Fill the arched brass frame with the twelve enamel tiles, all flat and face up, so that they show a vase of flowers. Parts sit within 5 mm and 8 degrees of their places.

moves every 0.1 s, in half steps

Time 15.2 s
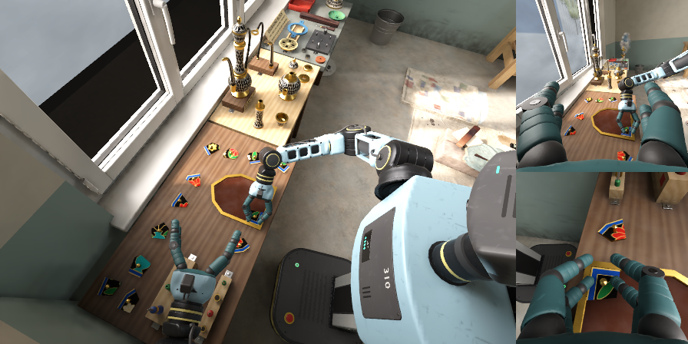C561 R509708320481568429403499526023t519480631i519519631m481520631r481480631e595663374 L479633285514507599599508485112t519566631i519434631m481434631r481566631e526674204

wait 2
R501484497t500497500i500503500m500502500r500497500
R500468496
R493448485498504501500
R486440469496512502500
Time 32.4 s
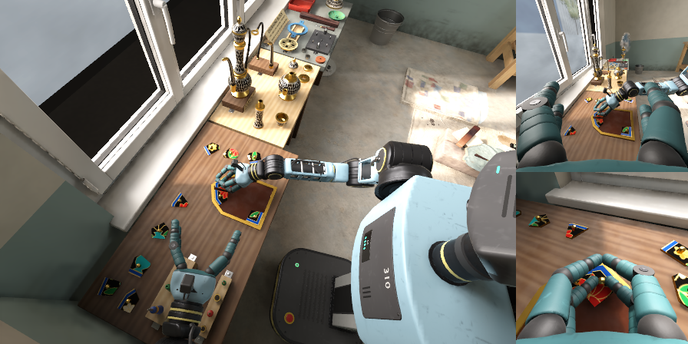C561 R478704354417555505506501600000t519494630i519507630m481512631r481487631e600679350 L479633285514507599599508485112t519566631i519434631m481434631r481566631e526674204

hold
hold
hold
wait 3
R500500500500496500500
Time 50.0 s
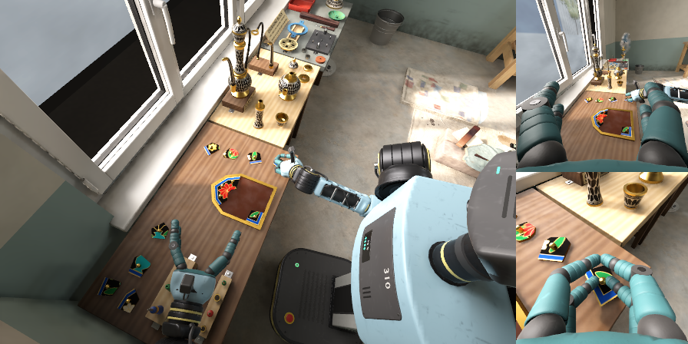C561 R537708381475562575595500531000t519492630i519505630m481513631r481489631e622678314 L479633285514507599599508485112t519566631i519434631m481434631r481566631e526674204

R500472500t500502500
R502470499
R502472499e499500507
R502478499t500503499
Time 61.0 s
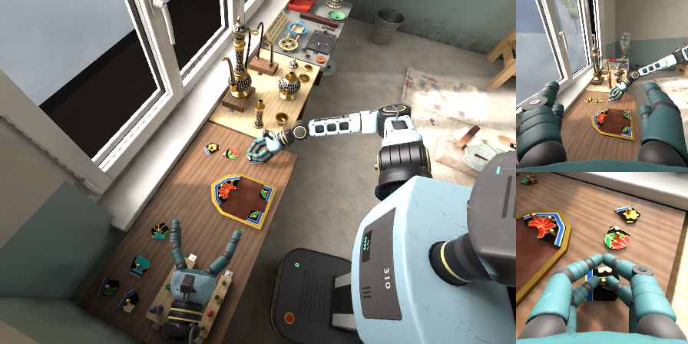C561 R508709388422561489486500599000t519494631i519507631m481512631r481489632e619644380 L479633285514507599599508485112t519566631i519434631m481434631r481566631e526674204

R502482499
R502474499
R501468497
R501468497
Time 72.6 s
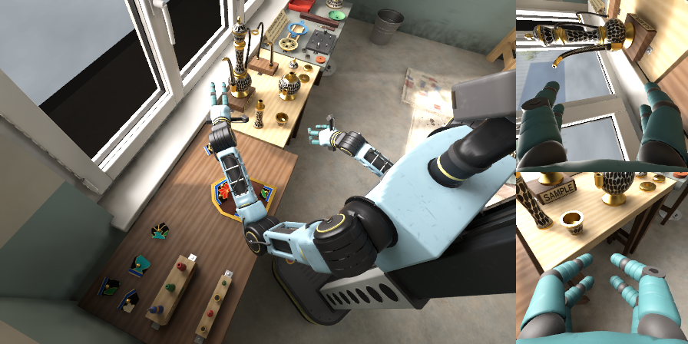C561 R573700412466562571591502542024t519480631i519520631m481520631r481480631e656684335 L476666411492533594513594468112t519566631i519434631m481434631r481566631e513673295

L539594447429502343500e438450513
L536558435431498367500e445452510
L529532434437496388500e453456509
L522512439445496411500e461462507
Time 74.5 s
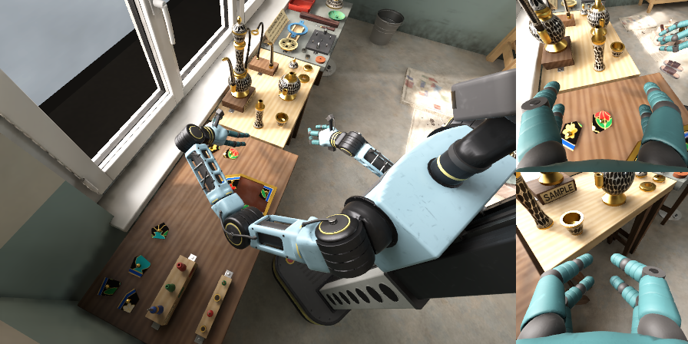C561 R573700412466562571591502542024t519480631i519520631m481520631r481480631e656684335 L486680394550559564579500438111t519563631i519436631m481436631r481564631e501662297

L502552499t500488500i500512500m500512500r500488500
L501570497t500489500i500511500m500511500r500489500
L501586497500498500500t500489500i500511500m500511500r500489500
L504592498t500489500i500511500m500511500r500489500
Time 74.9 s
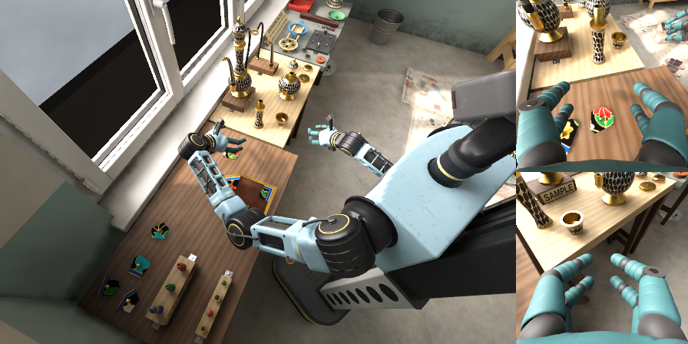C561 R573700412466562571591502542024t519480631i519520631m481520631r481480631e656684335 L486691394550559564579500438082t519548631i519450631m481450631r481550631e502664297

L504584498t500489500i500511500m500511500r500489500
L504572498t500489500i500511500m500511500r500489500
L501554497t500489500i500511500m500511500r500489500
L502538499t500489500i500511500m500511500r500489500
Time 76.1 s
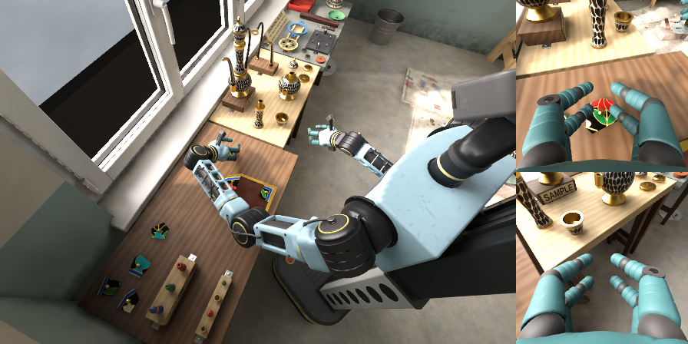C561 R573700412466562571591502542024t519480631i519520631m481520631r481480631e656684335 L486705394550559564579500439022t519519630i519481630m481480630r481519630e505665299

Li500497501r500503501
hold
Lm500499500
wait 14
L501508497t500496501i500505500m500505500r500495500
L499520498
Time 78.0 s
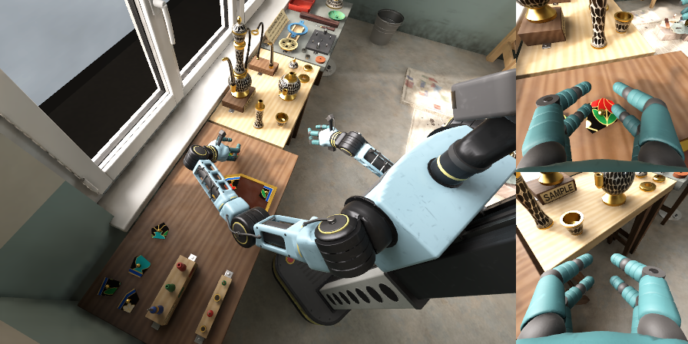C561 R573700412466562571591502542024t519480631i519520631m481520631r481480631e656684335 L486705394550559564579500439027t519522631i519478631m481478631r481522631e505665299

L499524498t500496500m500505500
L499520498t500496499i500506499m500506499r500494499
L502512499t500499500i500501500m500501500r500499500
hold
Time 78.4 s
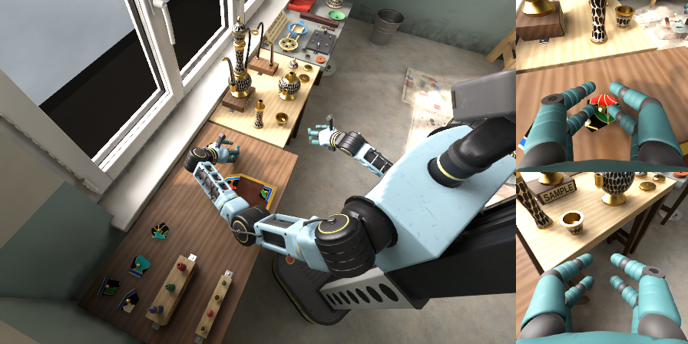C561 R573700412466562571591502542024t519480631i519520631m481520631r481480631e656684335 L486709394550559564579500439017t519517631i519484631m481484631r481516631e506665300

hold
hold
Lt500494500i500505500m500504500r500496500
hold
L501500497t500494500m500505500r500495500
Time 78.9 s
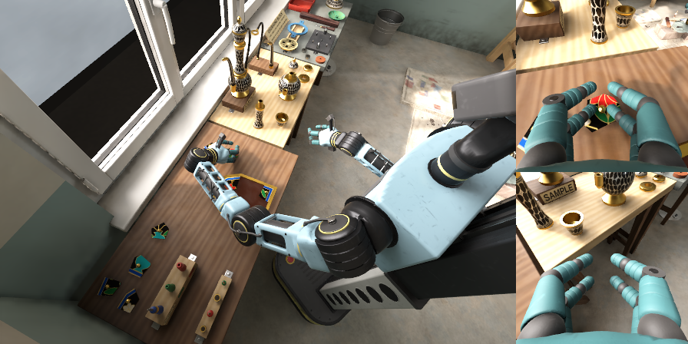C561 R573700412466562571591502542024t519480631i519520631m481520631r481480631e656684335 L486709394550559564579500439012t519514631i519486631m481485631r481515631e506665300

Lt500494500i500505500m500505500r500495500
Lt500494500i500505500m500505500r500498500
L502500499t500494500i500505500m500501500r500501500
Lt500495499i500505500
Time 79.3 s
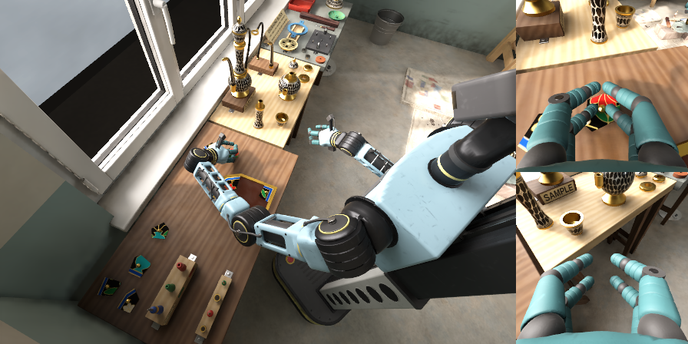C561 R573700412466562571591502542024t519480631i519520631m481520631r481480631e656684335 L486709394550559564579500439000t519507631i519491631m481487632r481513632e506665300

Lt500499499i500503500m500502499r500498499
Lt500496498i500505497m500508497r500492497
Li500505497
Lt500497499i500504498m500507498r500494498
Lm500506498
hold
Lr500494498
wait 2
L502498499
L502494499
L502488499
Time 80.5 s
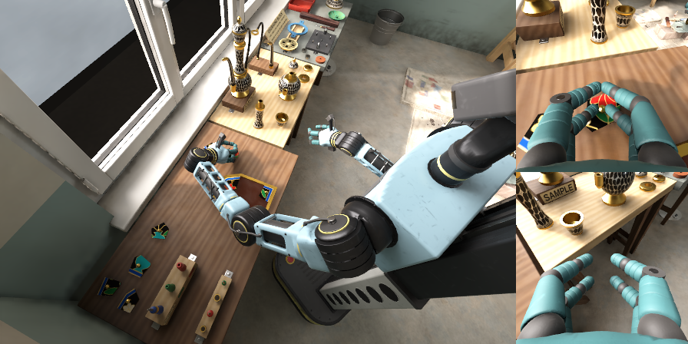C561 R573700412466562571591502542024t519480631i519520631m481520631r481480631e656684335 L486709394550559564579500439000t519506631i519493631m481488631r481512631e506665300

L502480499
L502474499
L501470497
L501470497i500503498
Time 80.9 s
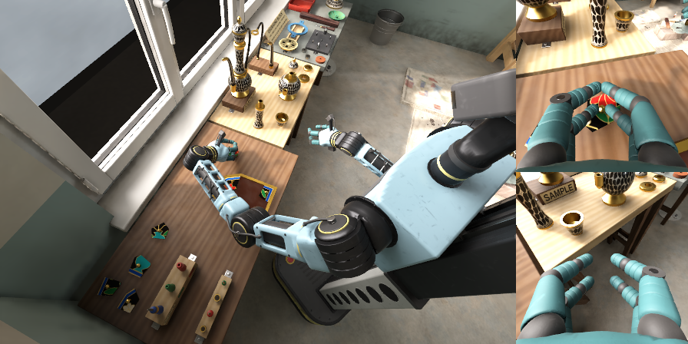C561 R573700412466562571591502542024t519480631i519520631m481520631r481480631e656684335 L486705394550559564579500439000t519506631i519493631m481488631r481512631e505665299

L501474497
L502482499
hold
L502494499
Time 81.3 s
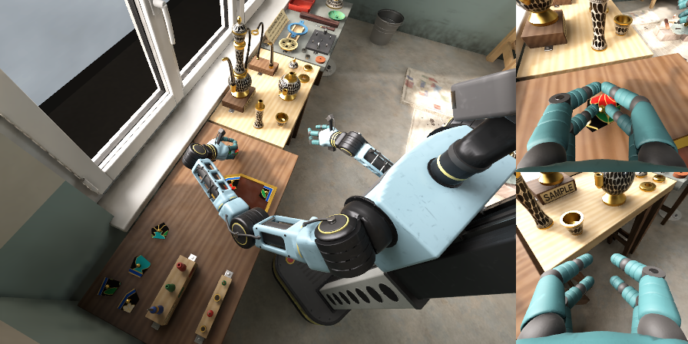C561 R573700412466562571591502542024t519480631i519520631m481520631r481480631e656684335 L486703394550559564579500439000t519505631i519492630m481488631r481512631e505665298

Lt500498499
hold
hold
Le491496495
Le482490489
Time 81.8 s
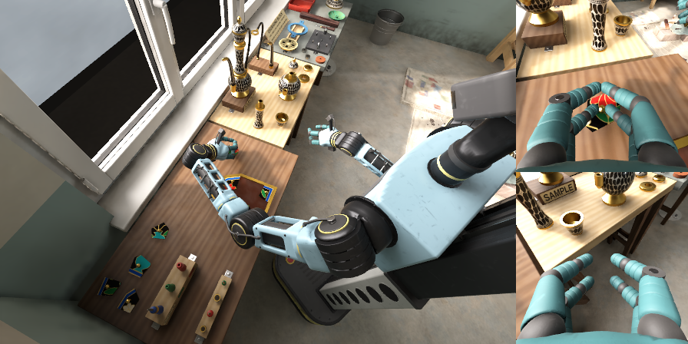C561 R573700412466562571591502542024t519480631i519520631m481520631r481480631e656684335 L486702394550559564579500439000t519505631i519492630m481488631r481512631e505665298

L502496499e473482484
Le469478481
L502492495500496500500
L501484488500490500500
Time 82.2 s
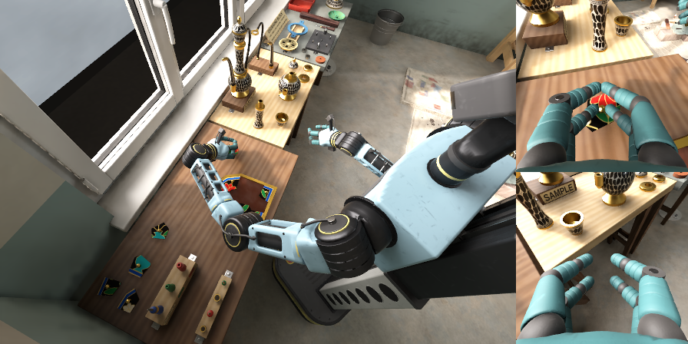C561 R573700412466562571591502542024t519480631i519520631m481520631r481480631e656684335 L486702394549559564580500440000t519505631i519492630m481488631r481512631e500663295

L503480479500480500500e491510442
L505480469500470500500
L507484459502462499500
L508486455502456499500
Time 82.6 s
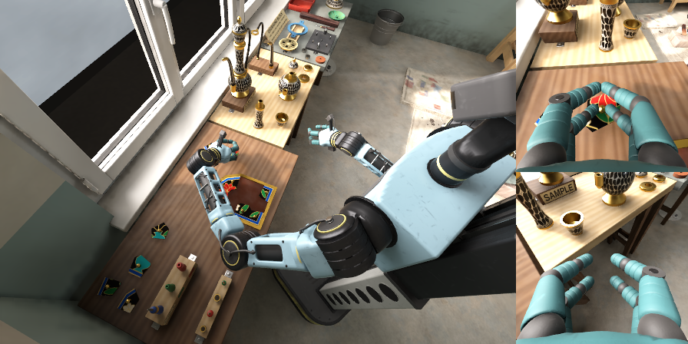C561 R573700412466562571591502542024t519480631i519520631m481520631r481480631e656684335 L486699389537559572589500454000t519505631i519492630m481488631r481512631e499665283

L509488452502452499500
L510488451502450499500
L510488451502450499500
L510490451502450499500
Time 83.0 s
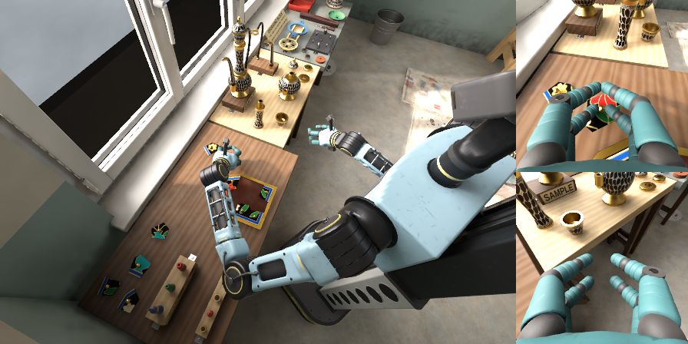C561 R573700412466562571591502542024t519480631i519520631m481520631r481480631e656684335 L486698382516559579598500481000t519505631i519492630m481488631r481512631e501667267

L510490451502450499500
L510492451502450499500
L510492451502450499500
L509494452502450499500
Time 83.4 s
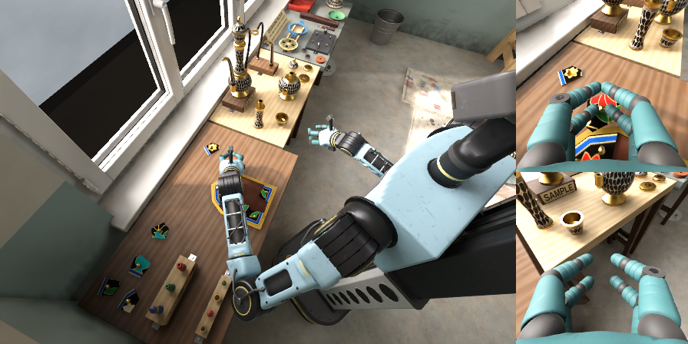C561 R573700412466562571591502542024t519480631i519520631m481520631r481480631e656684335 L487697374493558581600500508000t519505631i519492630m481488631r481512631e507669256

L508496450500448500500
L508498450500448500500
L508500450501446502500
L506502451501446502500
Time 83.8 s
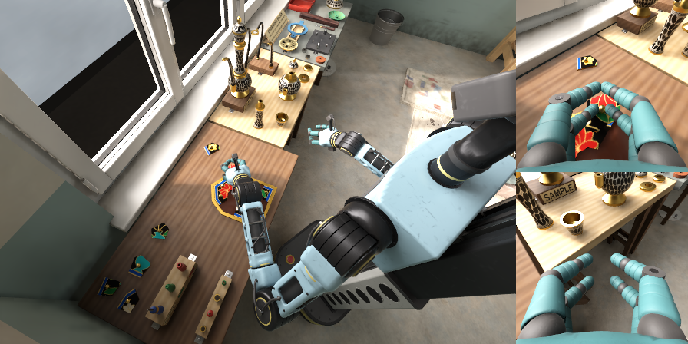C561 R573700412466562571591502542024t519480631i519520631m481520631r481480631e656684335 L488696366471557576593500536000t519505631i519492630m481488631r481512631e521675251

L505502449500446500500
L505504449500448500500
L507504448500448500500
L508506450498448501500
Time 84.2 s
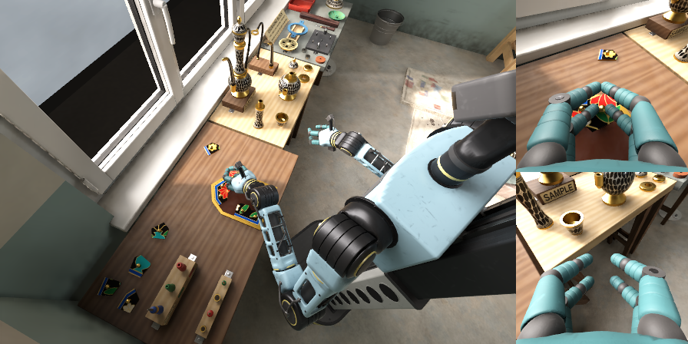C561 R573700412466562571591502542024t519480631i519520631m481520631r481480631e656684335 L488697358452557567581500558000t519505631i519492630m481488631r481512631e539681251

L508508450498448501500e606512524
L509508452499448498500e600506526
L509510452500448500500e592500528
L509510454500450500500
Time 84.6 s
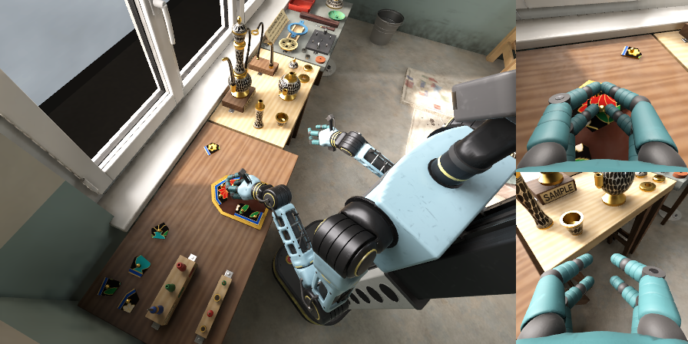C561 R573700412466562571591502542024t519480631i519520631m481520631r481480631e656684335 L488698349433557548558499581000t519505631i519492630m481488631r481512631e555682254

L509520463500458500500
L508532470499466498500
L507538481499478498500
L506538489
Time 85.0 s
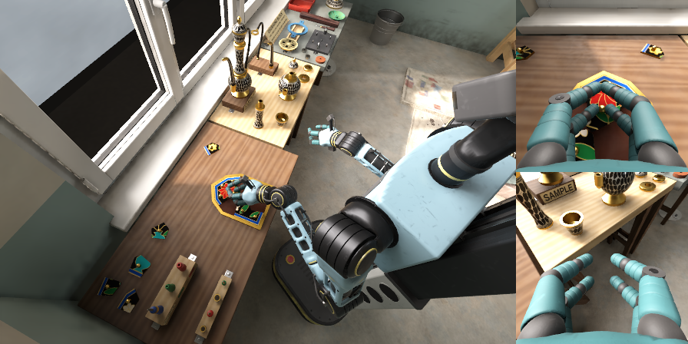C561 R573700412466562571591502542024t519480631i519520631m481520631r481480631e656684335 L489703344426557535543499590000t519505631i519492630m481488631r481512631e565681258

L505528496
hold
hold
hold
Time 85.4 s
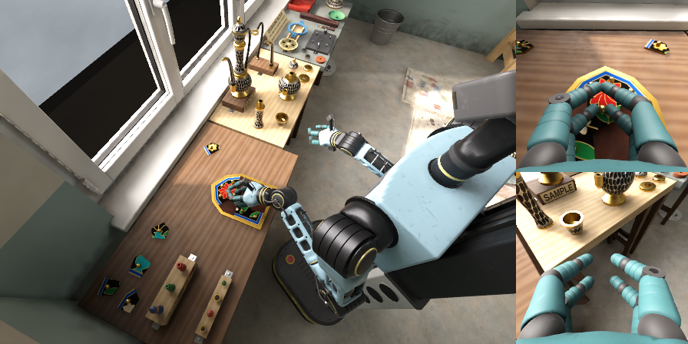C561 R573700412466562571591502542024t519480631i519520631m481520631r481480631e656684335 L489706343426557534542499591000t519505631i519492630m481488631r481512631e567681258

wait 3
L500500500498500501500
L498502501499500503500
L498506501
L500508500
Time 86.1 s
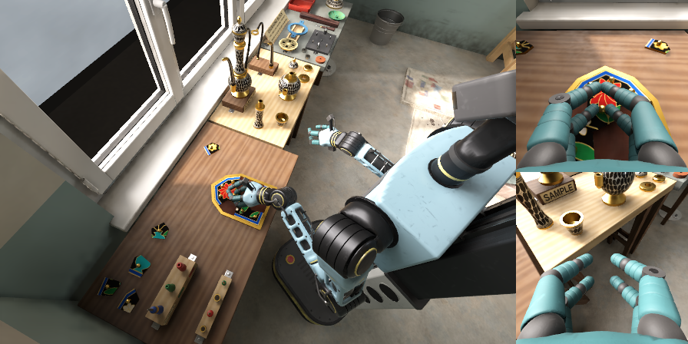C561 R573700412466562571591502542024t519480631i519520631m481520631r481480631e656684335 L489706344425557534542500591000t519505631i519492630m481488631r481512631e567681258

L503508501
L503506501
L503506501
L503504501
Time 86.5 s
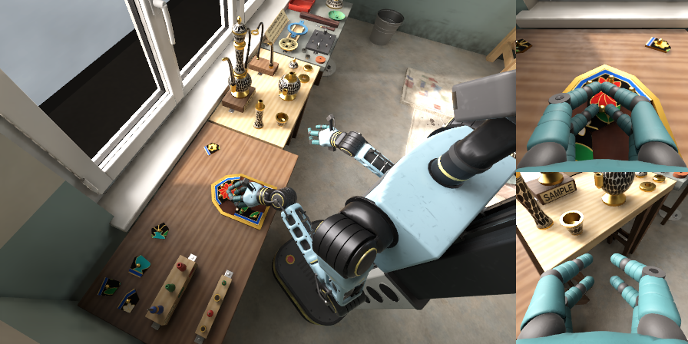C561 R573700412466562571591502542024t519480631i519520631m481520631r481480631e656684335 L489708344425557534542500591000t519505631i519492630m481488631r481512631e567681258

hold
Lt500499499
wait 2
Lt500500499i500501499m500505498r500496498
Lt500507500i500494500m500498499r500501499
Lt500515501i500487501m500492500r500508500
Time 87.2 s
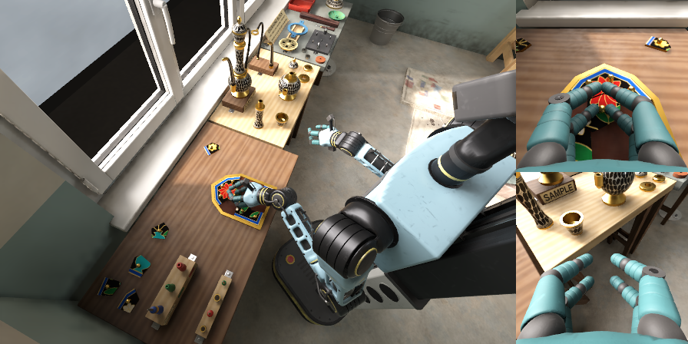C561 R573700412466562571591502542024t519480631i519520631m481520631r481480631e656684335 L489708344425557534542500591000t519507630i519492630m481488631r481513631e567681258

Lt500516501i500485501m500489500r500510500
hold
Lt500505500i500494500m500492500r500506500
Lt500501500i500498500m500497500
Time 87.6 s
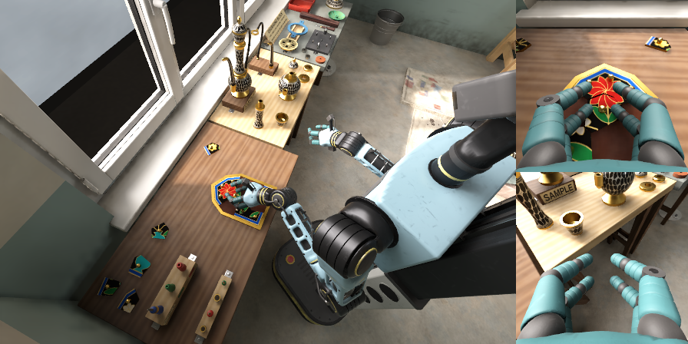C561 R573700412466562571591502542024t519480631i519520631m481520631r481480631e656684335 L489708344425557534542500591029t519523631i519478631m481478631r481522631e567681258

Lm500499500r500501500
hold
Lm500501500
L500492500
L500478500e494502501
L496460506e490506511
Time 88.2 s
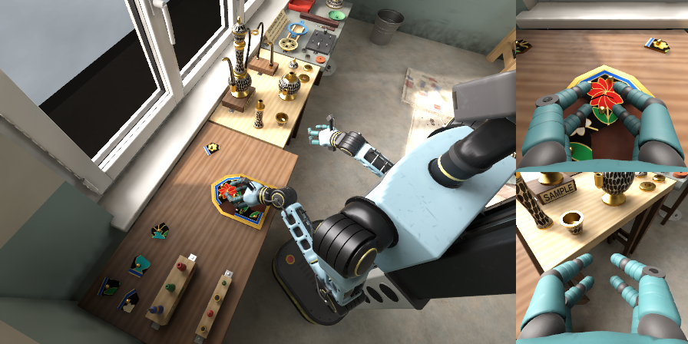C561 R573700412466562571591502542024t519480631i519520631m481520631r481480631e656684335 L489707344425557534542500591029t519523631i519477631m481477631r481523631e567681259

L490444520500498500500e484512532
L477440546500496500500e476518566
L463452577500494500500e464522603
L452468600500492500500e454518625
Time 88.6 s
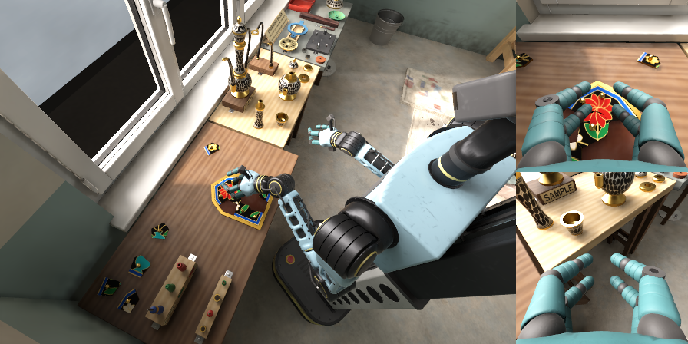C561 R573700412466562571591502542024t519480631i519520631m481520631r481480631e656684335 L485698352424557532540500592029t519523631i519477631m481477631r481523631e563683267

L445480614500490500500e443510633
L445488618500490500500e420502623
L443494619500490500500e415490617
L442502617500492500500e423478613
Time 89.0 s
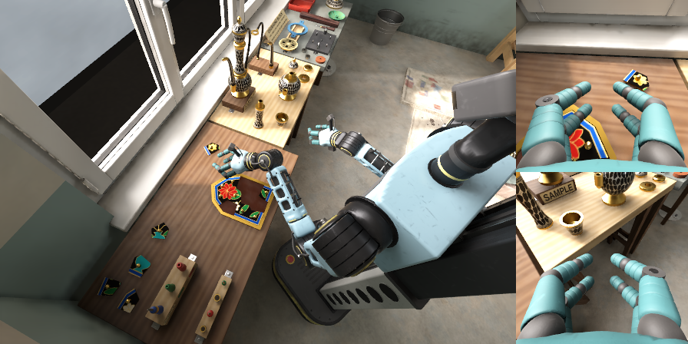C561 R573700412466562571591502542024t519480631i519520631m481520631r481480631e656684335 L476696372423557527534501594029t519523631i519477631m481477631r481523631e552684288

L442508617502492499500e420468608
L445516614502492499500e418460600
L448520606502492499500e425452595
L454524590
